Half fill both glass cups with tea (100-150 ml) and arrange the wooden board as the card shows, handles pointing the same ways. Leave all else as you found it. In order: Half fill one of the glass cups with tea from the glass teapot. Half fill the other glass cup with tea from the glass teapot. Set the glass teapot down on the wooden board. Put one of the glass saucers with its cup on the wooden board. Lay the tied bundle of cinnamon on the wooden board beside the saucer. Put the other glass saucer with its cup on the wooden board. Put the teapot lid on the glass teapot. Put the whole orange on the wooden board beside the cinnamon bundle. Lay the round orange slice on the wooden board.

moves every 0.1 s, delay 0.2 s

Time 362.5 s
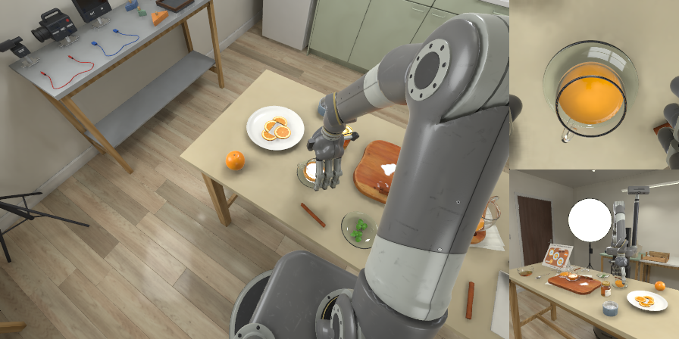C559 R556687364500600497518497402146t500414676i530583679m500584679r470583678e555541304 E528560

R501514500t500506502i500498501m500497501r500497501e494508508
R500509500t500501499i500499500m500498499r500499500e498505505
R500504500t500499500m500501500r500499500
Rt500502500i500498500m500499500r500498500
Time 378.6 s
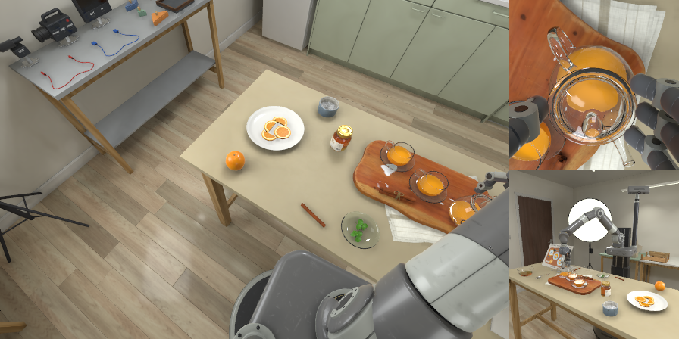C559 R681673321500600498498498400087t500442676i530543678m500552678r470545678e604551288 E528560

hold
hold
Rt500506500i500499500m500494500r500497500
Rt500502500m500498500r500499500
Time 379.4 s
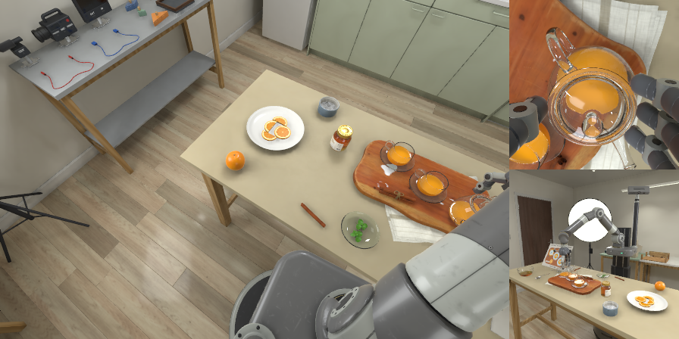C559 R681674321500600498498498400089t500441676i530544678m500554678r470545678e605552289 E528560

Rt500490500i500517500m500508500r500516500
Rt500494500
Rt500498500
Rt500502500
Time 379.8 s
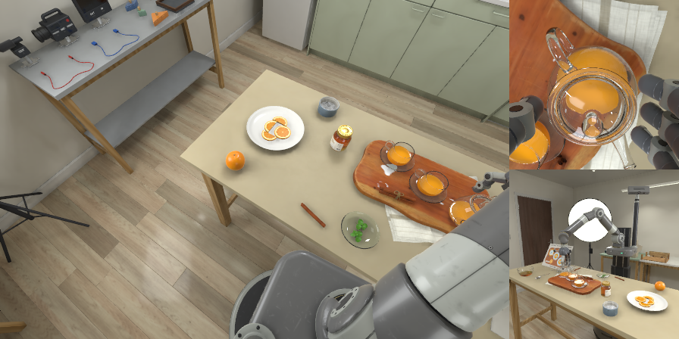C559 R681674321500600498498498400102t500435676i530555678m500560678r470556679e605552289 E528560

Ri500502500
Rt500501500
R500499500
R500490500
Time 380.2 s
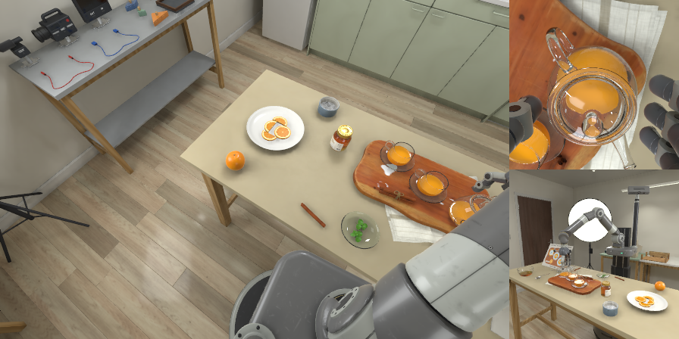C559 R681674321500600498498498400104t500435676i530562678m500562678r470562678e605552289 E528560

R499479500
R492472502500499500500e489485491
R481472505500498500500
R464477511500496500500
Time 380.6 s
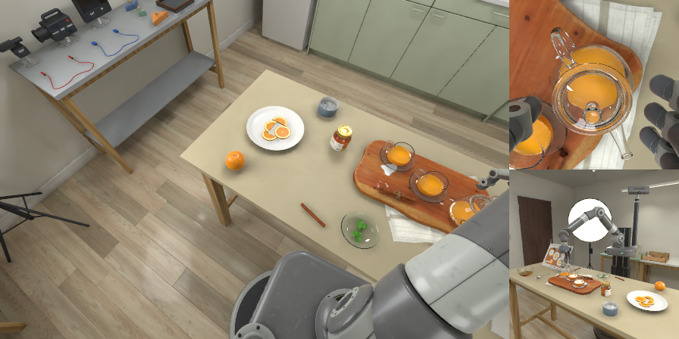C559 R681668321501600498498498400104t500435676i530562678m500562678r470562678e603550288 E528560

R448484517500495500500
R438490520499494500500
R435494521499493501500
R435498521500493501500
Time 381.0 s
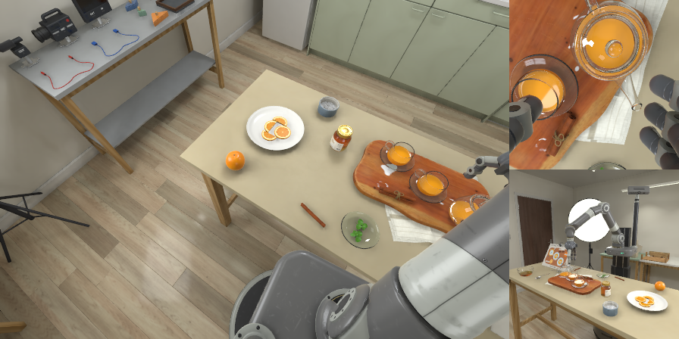C559 R663659327501600499505499400104t500435676i530562678m500562678r470562678e592539284 E528560

R435501521500493501500
R434501521500493501500
R434502521500493501500
R435502520500493501500
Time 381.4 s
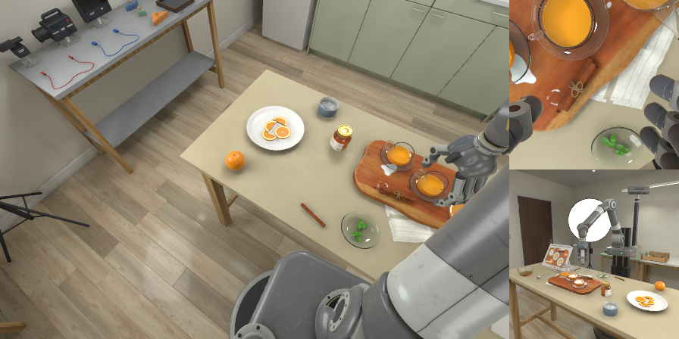C559 R633658336501600499516499401104t500435676i530562678m500562678r470562678e576531282 E528560

R435502520500493501500e480494496
R434502521500493501500e482496498
R435502521500493500500e482497500
R435502521500493500500
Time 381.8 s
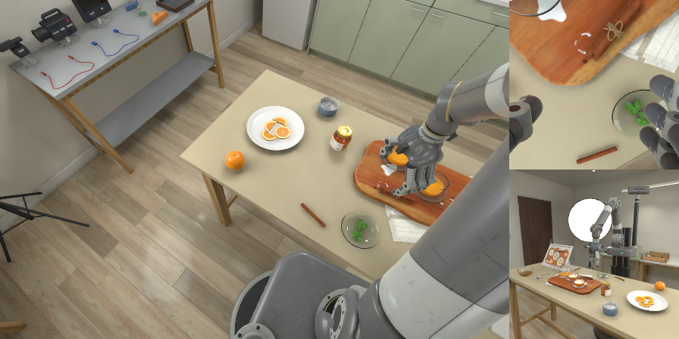C559 R604659345501600499526499404104t500435676i530562678m500562678r470562678e565528280 E528560

R435502521500493501500
R435502521500493501500
R434502521500493501500
R434503520500493501500
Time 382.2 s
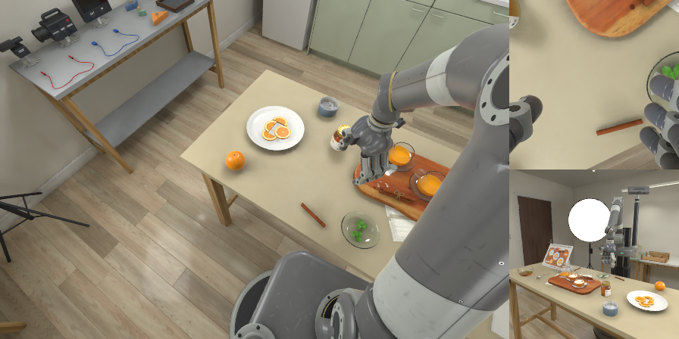C559 R575660354501600499536499407104t500435676i530562678m500562678r470562678e557527281 E528560

R435502520501493501500
R435502521501492500500
R435502521501492500500
R435502521500493501500
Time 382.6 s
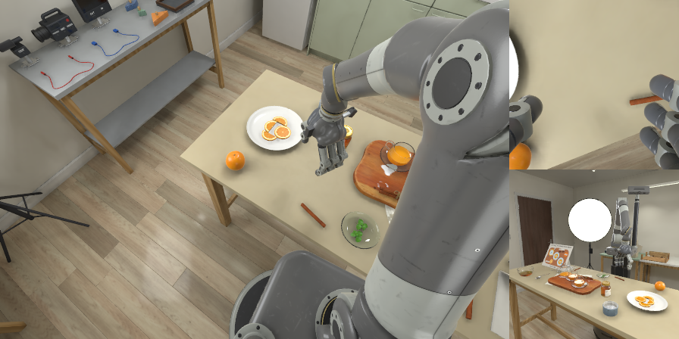C559 R545661363501600500546499411104t500435676i530562678m500562678r470562678e548529286 E528560

R434502521500493501500
R435502521501493501500
R436502520501493501500e479517519
R440502518501494501500e480518519
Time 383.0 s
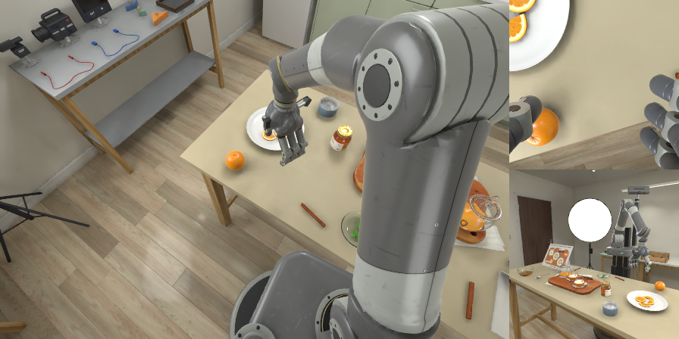C559 R516662372501600499556499417104t500435676i530562678m500562678r470562678e538534294 E528560

R448502517501494501500
R461501512501496500500
R474501508501497500500
R488500504
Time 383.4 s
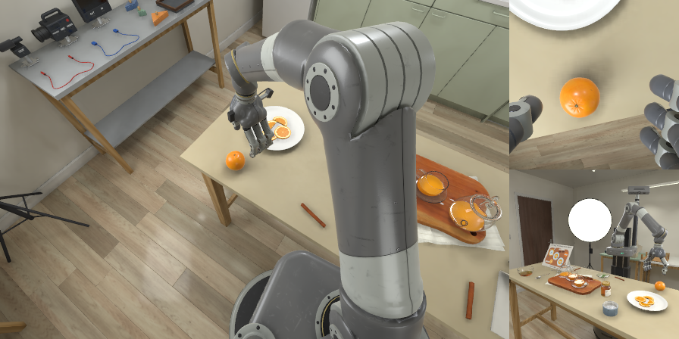C559 R491663380501600500564499423104t500435676i530562678m500562678r470562678e528542302 E528560

hold
hold
hold
R496506497500495501500t500504500i500496500m500496500r500496500
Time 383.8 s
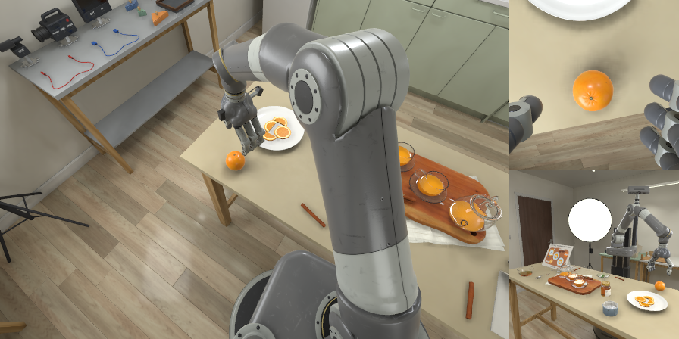C559 R486663381501600500565500424104t500435676i530562678m500562678r470562678e524545304 E528560

R492515493500489501500t500505500i500495500m500495500r500495500
R489530489500485501500i500495500m500495500r500495500
R488543488500483500500t500503500
R491548492500488500500
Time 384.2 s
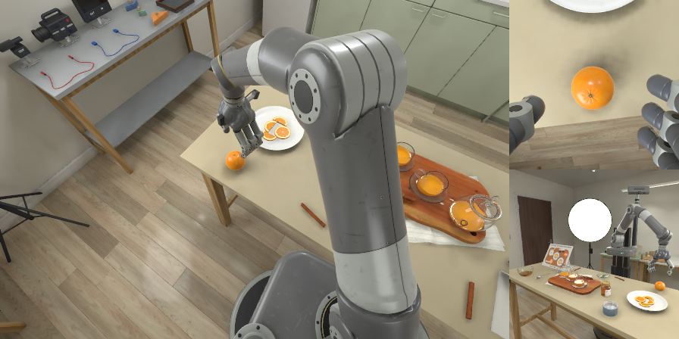C559 R484668379500600500573500432097t500438676i530559678m500559678r470559678e524546305 E528560

R496546496500495501500t500499500i500498500m500498500r500499500
R500535499t500503500i500496500m500496500r500497500
R501523500t500500499i500499500m500499500r500499500
R500514500t500501500i500501500m500501500
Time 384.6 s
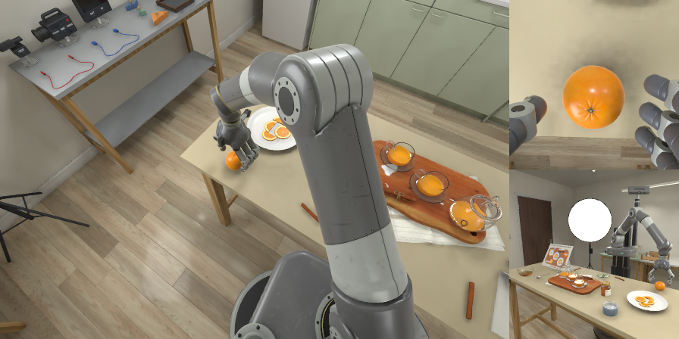C559 R481688376499600499582500443094t500440676i530556678m500556678r470557678e521554311 E528560

R500509499r500501500
hold
R500501500t500501500
R500500500
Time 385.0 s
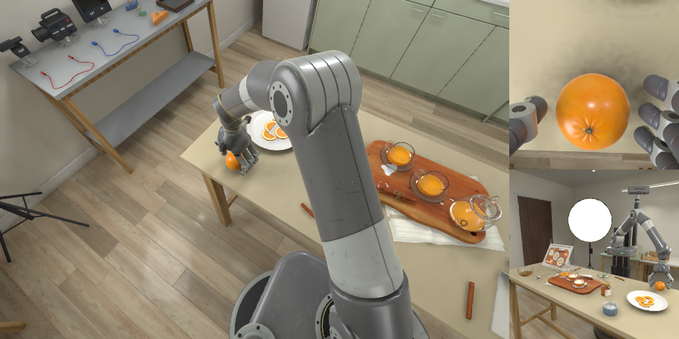C559 R481694376499600500582501443092t500441676i530556678m500556678r470556678e519558314 E528560

hold
Rt500504500i500496500m500496500r500496500
Rt500512500i500488500m500488500r500488500
Ri500488500m500488500r500488500
